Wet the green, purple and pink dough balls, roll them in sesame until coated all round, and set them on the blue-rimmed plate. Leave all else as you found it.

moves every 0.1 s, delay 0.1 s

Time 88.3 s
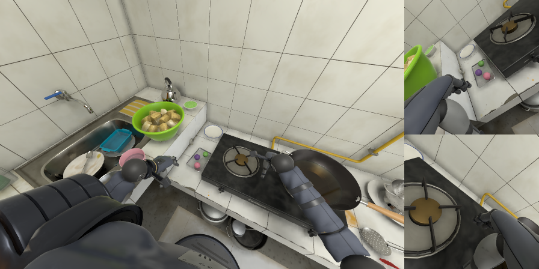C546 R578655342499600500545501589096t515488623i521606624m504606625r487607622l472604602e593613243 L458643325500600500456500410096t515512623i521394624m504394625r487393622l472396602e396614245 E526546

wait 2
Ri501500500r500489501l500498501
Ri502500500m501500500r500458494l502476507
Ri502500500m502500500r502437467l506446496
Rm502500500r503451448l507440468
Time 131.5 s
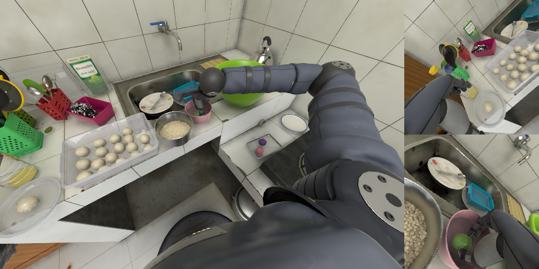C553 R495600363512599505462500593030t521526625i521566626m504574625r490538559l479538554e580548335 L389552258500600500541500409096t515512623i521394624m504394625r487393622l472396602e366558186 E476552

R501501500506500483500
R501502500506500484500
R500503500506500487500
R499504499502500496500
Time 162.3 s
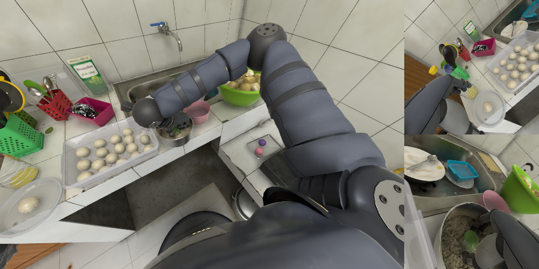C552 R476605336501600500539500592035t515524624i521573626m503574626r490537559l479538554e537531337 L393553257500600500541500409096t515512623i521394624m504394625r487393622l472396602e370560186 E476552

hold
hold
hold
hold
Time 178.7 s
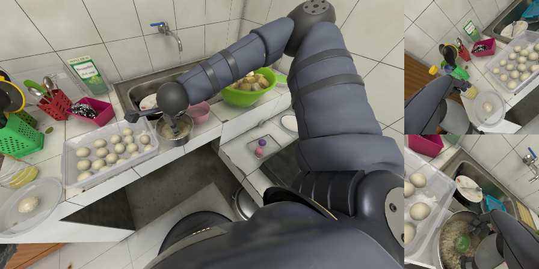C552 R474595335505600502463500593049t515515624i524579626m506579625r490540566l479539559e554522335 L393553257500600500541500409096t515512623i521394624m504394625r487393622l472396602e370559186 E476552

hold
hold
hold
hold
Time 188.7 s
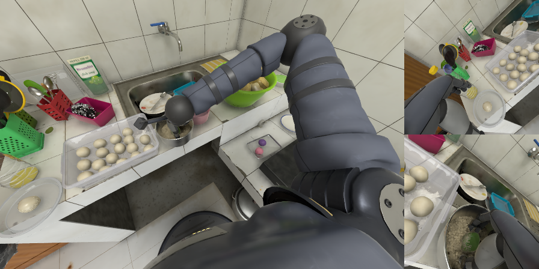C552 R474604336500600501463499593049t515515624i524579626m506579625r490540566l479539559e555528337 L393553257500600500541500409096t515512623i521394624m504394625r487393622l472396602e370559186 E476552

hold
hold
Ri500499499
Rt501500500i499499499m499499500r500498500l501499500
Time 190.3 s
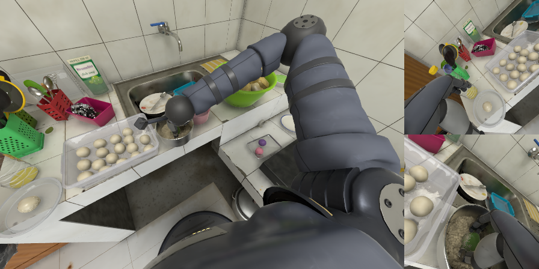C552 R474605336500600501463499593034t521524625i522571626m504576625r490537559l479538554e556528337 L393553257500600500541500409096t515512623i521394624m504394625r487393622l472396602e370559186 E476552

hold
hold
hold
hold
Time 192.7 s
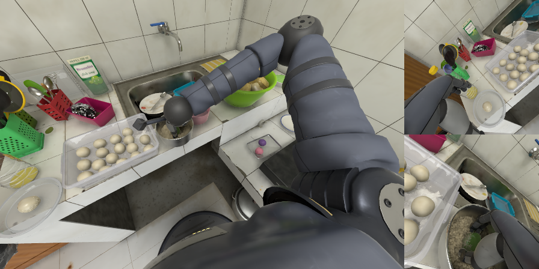C552 R473605336501600501463500593034t521525624i522570625m504576625r490537559l479538554e554528337 L393553257500600500541500409096t515512623i521394624m504394625r487393622l472396602e370559186 E476552

R497499499494500514500
R498500498495499512500
hold
R499500500499500502500
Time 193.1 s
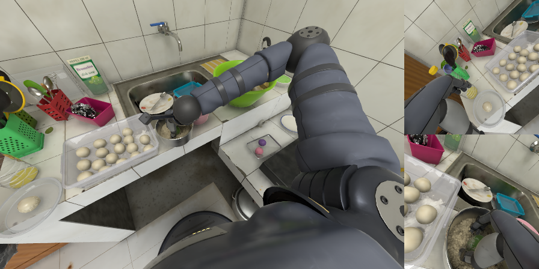C552 R471605335483598493462500593032t521525624i521568625m504576625r490537559l479538554e562533338 L393553257500600500541500409096t515512623i521394624m504394625r487393622l472396602e370559186 E476552

hold
hold
hold
hold
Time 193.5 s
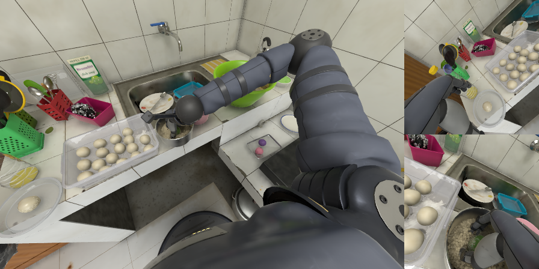C552 R471605335482598492462500593032t521525624i521568625m504576625r490537559l479538554e563534338 L394553257500600500541500409096t515512623i521394624m504394625r487393622l472396602e370559186 E476552

hold
hold
hold
hold
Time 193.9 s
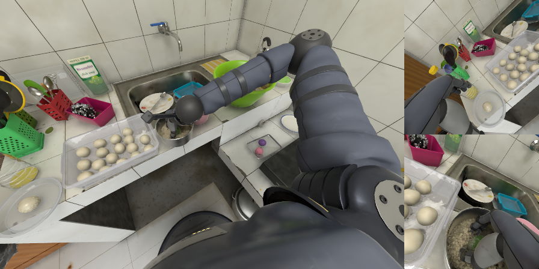C552 R471605335482598492462500593032t521525624i521568625m504576625r490537559l479538554e563534338 L393553257500600500541500409096t515512623i521394624m504394625r487393622l472396602e370559186 E476552

hold
hold
hold
hold
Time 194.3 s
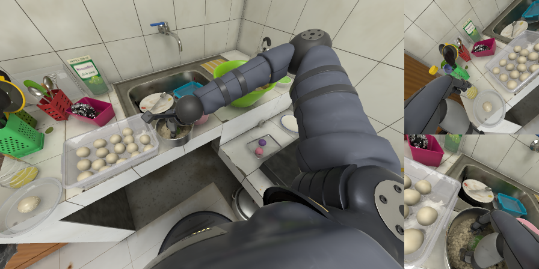C552 R471605335482598492462500593032t521525624i521568625m504576625r490537559l479538554e563534338 L393553257500600500541500409096t515512623i521394624m504394625r487393622l472396602e370559186 E476552

hold
hold
hold
hold
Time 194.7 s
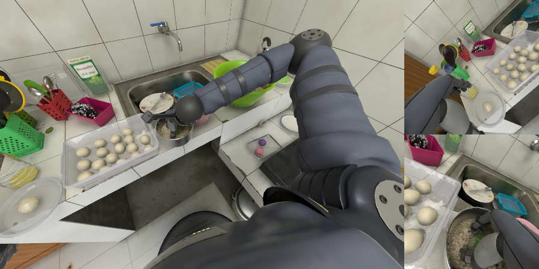C552 R471605335482598492462500593032t521525624i521568625m504576625r490537559l479538554e563534338 L393553257500600500541500409096t515512623i521394624m504394625r487393622l472396602e370559186 E476552

hold
hold
hold
hold
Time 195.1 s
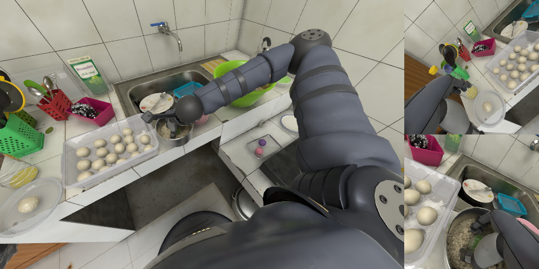C552 R471605335482598492462500593032t521525624i521568625m504576625r490537559l479538554e563534338 L393553257500600500541500409096t515512623i521394624m504394625r487393622l472396602e370559186 E476552

hold
hold
hold
hold
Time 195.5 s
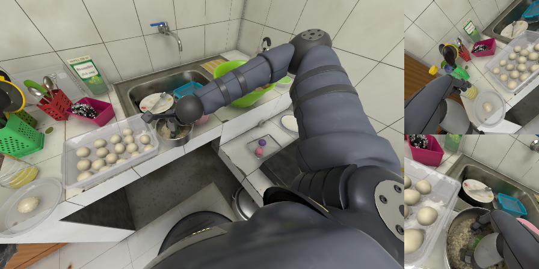C552 R471605335482598492462500593032t521525624i521568625m504576625r490537559l479538554e563534338 L393553257500600500541500409096t515512623i521394624m504394625r487393622l472396602e370559186 E476552

hold
hold
hold
hold
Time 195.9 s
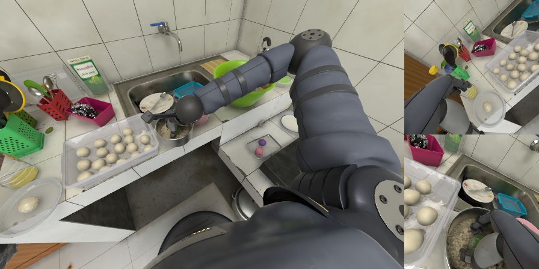C552 R471605335482598492462500593032t521525624i521568625m504576625r490537559l479538554e563534338 L393553257500600500541500409096t515512623i521394624m504394625r487393622l472396602e370559186 E476552

hold
hold
hold
hold
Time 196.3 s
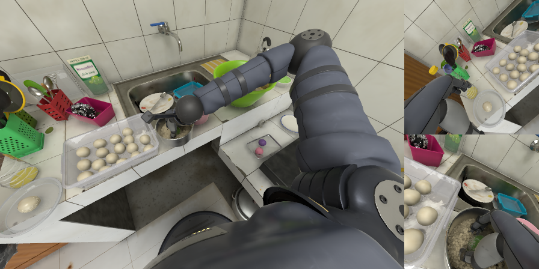C552 R471605335482598492462500593032t521525624i521568625m504576625r490537559l479538554e563534338 L393553257500600500541500409096t515512623i521394624m504394625r487393622l472396602e370559186 E476552

hold
hold
hold
hold
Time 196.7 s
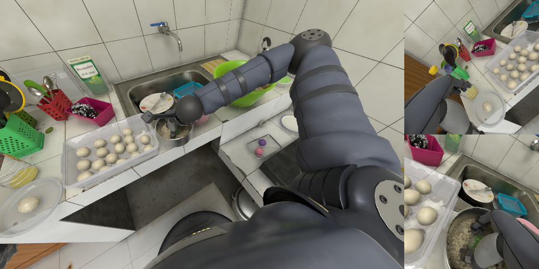C552 R471605335482598492462500593032t521525624i521568625m504576625r490537559l479538554e563534338 L393553257500600500541500409096t515512623i521394624m504394625r487393622l472396602e370559186 E476552

hold
hold
hold
hold
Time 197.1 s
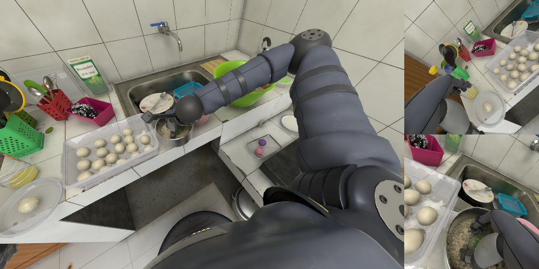C552 R471605335482598492462500593032t521525624i521568625m504576625r490537559l479538554e563534338 L393553257500600500541500409096t515512623i521394624m504394625r487393622l472396602e370559186 E476552

hold
hold
hold
hold
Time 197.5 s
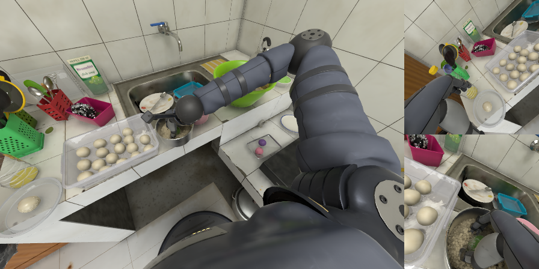C552 R471605335482598492462500593032t521525624i521568625m504576625r490537559l479538554e563534338 L393553257500600500541500409096t515512623i521394624m504394625r487393622l472396602e370559186 E476552

hold
hold
hold
hold
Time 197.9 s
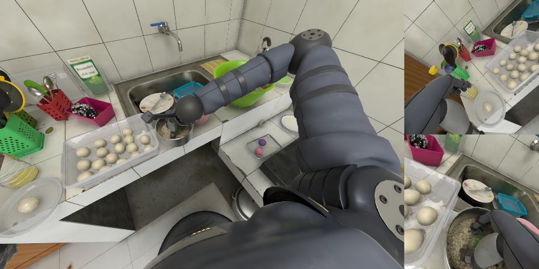C552 R471605335482598492462500593032t521525624i521568625m504576625r490537559l479538554e563534338 L393553257500600500541500409096t515512623i521394624m504394625r487393622l472396602e370559186 E476552

hold
hold
hold
hold
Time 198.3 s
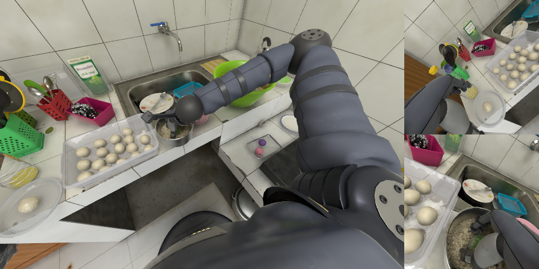C552 R471605335482598492462500593032t521525624i521568625m504576625r490537559l479538554e563534338 L393553257500600500541500409096t515512623i521394624m504394625r487393622l472396602e370559186 E476552

hold
hold
hold
hold
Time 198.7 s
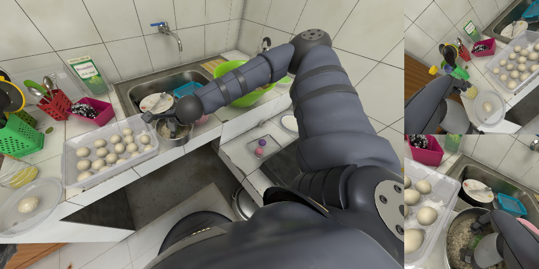C552 R471605335482598492462500593032t521525624i521568625m504576625r490537559l479538554e563534338 L393553257500600500541500409096t515512623i521394624m504394625r487393622l472396602e370559186 E476552

hold
hold
hold
hold
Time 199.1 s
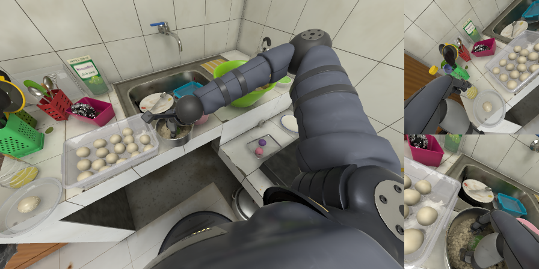C552 R471605335482598492462500593032t521525624i521568625m504576625r490537559l479538554e563534338 L393553257500600500541500409096t515512623i521394624m504394625r487393622l472396602e370559186 E476552

hold
hold
hold
hold
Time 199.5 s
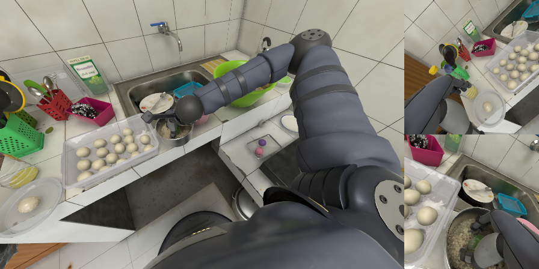C552 R471605335482598492462500593032t521525624i521568625m504576625r490537559l479538554e563534338 L393553257500600500541500409096t515512623i521394624m504394625r487393622l472396602e370559186 E476552

hold
hold
hold
hold
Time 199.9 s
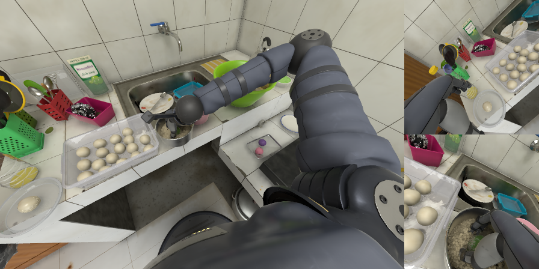C552 R471605335482598492462500593032t521525624i521568625m504576625r490537559l479538554e563534338 L393553257500600500541500409096t515512623i521394624m504394625r487393622l472396602e370559186 E476552

hold
hold
hold
hold
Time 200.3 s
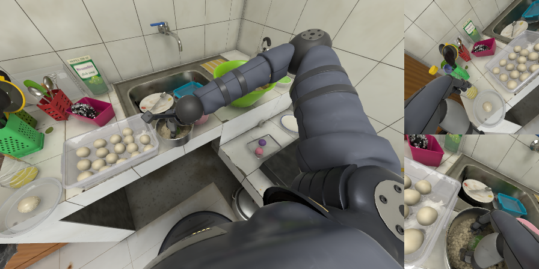C552 R471605335482598492462500593032t521525624i521568625m504576625r490537559l479538554e563534338 L393553257500600500541500409096t515512623i521394624m504394625r487393622l472396602e370559186 E476552

hold
hold
hold
hold
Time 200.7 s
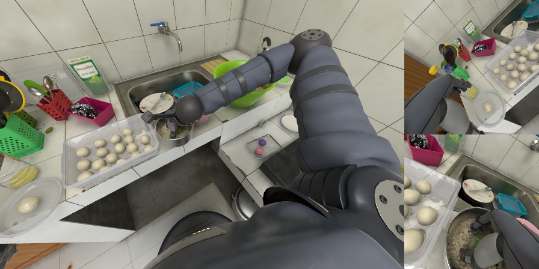C552 R471605335482598492462500593032t521525624i521568625m504576625r490537559l479538554e563534338 L393553257500600500541500409096t515512623i521394624m504394625r487393622l472396602e370559186 E476552

hold
hold
hold
hold
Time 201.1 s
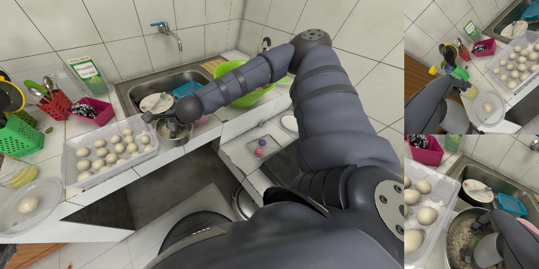C552 R471605335482598492462500593032t521525624i521568625m504576625r490537559l479538554e563534338 L393553257500600500541500409096t515512623i521394624m504394625r487393622l472396602e370559186 E476552

hold
hold
hold
hold
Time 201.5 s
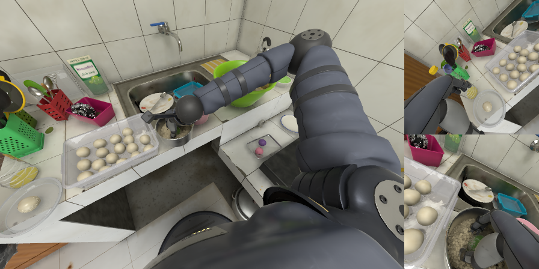C552 R471605335482598492462500593032t521525624i521568625m504576625r490537559l479538554e563534338 L393553257500600500541500409096t515512623i521394624m504394625r487393622l472396602e370559186 E476552

hold
hold
hold
hold
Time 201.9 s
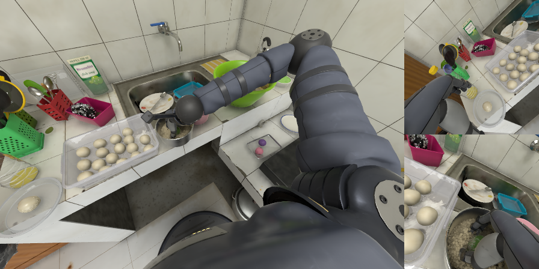C552 R471605335482598492462500593032t521525624i521568625m504576625r490537559l479538554e563534338 L393553257500600500541500409096t515512623i521394624m504394625r487393622l472396602e370559186 E476552

hold
hold
hold
hold
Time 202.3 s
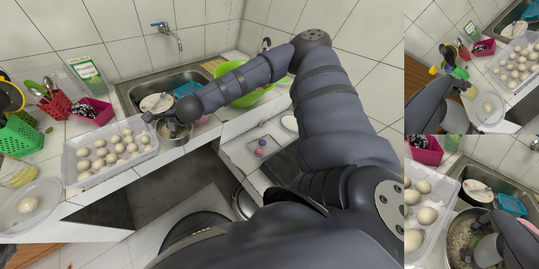C552 R471605335482598492462500593032t521525624i521568625m504576625r490537559l479538554e563534338 L393553257500600500541500409096t515512623i521394624m504394625r487393622l472396602e370559186 E476552

hold
hold
hold
hold
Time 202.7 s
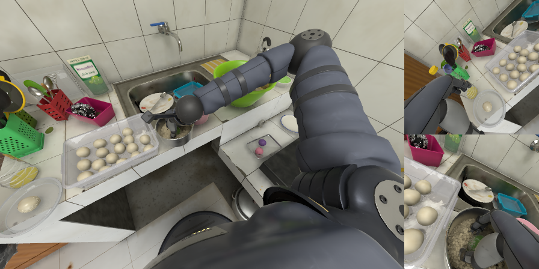C552 R471605335482598492462500593032t521525624i521568625m504576625r490537559l479538554e563534338 L393553257500600500541500409096t515512623i521394624m504394625r487393622l472396602e370559186 E476552

hold
hold
hold
hold
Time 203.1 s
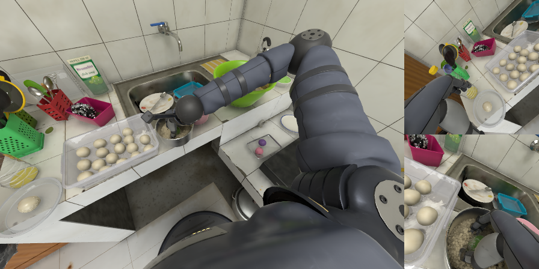C552 R471605335482598492462500593032t521525624i521568625m504576625r490537559l479538554e563534338 L393553257500600500541500409096t515512623i521394624m504394625r487393622l472396602e370559186 E476552

hold
hold
hold
hold
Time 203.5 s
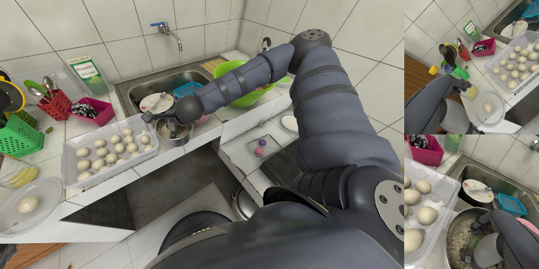C552 R471605335482598492462500593032t521525624i521568625m504576625r490537559l479538554e563534338 L393553257500600500541500409096t515512623i521394624m504394625r487393622l472396602e370559186 E476552

hold
hold
hold
hold
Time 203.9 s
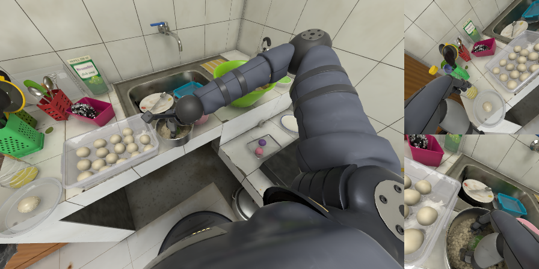C552 R471605335482598492462500593032t521525624i521568625m504576625r490537559l479538554e563534338 L393553257500600500541500409096t515512623i521394624m504394625r487393622l472396602e370559186 E476552

hold
hold
hold
R500499500t494490500i502511500m502502500r500503507l500501503
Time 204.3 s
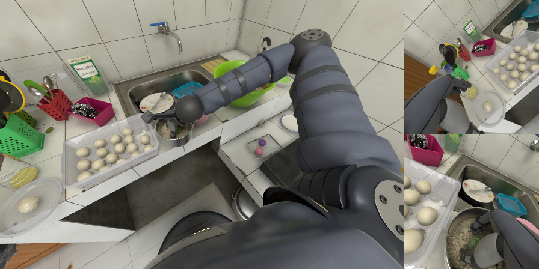C552 R471605335482598492462500593032t521525624i521568625m504576625r490537559l479538554e563534338 L393553257500600500541500409096t515512623i521394624m504394625r487393622l472396602e370559186 E476552

R501496500
R502492500501500497500i502508500
R503489500503500493500i501503500l501500502
R505491501505500489500
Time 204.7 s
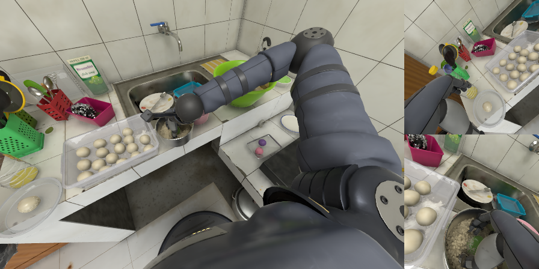C552 R471603335483598493462500593046t516517625i523578625m506578625r490540565l479539557e563532338 L394553257500600500541500409096t515512623i521394624m504394625r487393622l472396602e370559186 E476552

R506497502505500487500l500500502
R505506502504500489500
R503513501503500493500
R501511500502500496500
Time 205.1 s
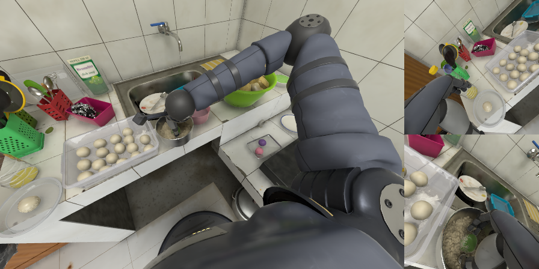C552 R473604332500600500463500593048t515516624i524579625m506578625r490540566l479539559e556529333 L392555253500600500541500409096t515512623i521394624m504394625r487393622l472396602e369561182 E476552

hold
R500500500
hold
hold
